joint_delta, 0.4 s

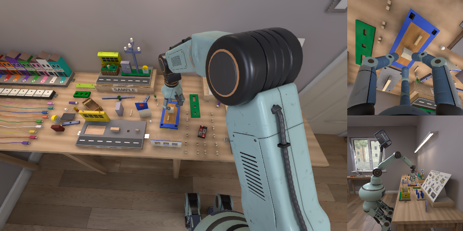R joints -25 36 85 -6 51 -57, 491 241 851, -1 0 -100, 7 100 0, 33, tips 0 -25 146, 21 13 146, -21 13 146. Torso joints 214. Base. Camera 45 213 1448, 54 2 -84, 4 -100 0

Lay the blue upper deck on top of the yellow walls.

R503516501499482500499t500500500i500500500m500500500 B500500500
